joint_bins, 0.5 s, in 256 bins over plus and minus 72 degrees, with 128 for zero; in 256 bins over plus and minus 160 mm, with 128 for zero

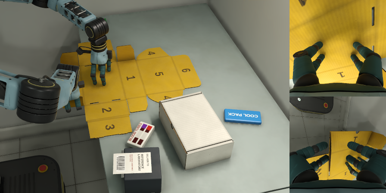R joints 94 44 -124 123 -93 34 158, 340 -41 51, -4 50 -87, -9 86 50, 40, tips 19 -28 113, 19 28 112, -19 28 112, -19 -29 113. L joints 63 29 -81 89 66 -85 -53, 476 99 17, 0 0 -100, 37 93 0, 72, tips 19 44 131, 19 -44 131, -19 -44 131, -19 44 131. Torso joints 678. Base. Camera 386 -1104 1003, 16 72 -68, 97 -22 -1

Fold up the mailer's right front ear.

104 108 145 115 99 137 140 90 128 128 128 128 128 128 128 128 128 128 128 128 128 128 128 128 128 128 128 166 128 128 128 128 128 128 128 128 128 128 128 128 128 128 128 128
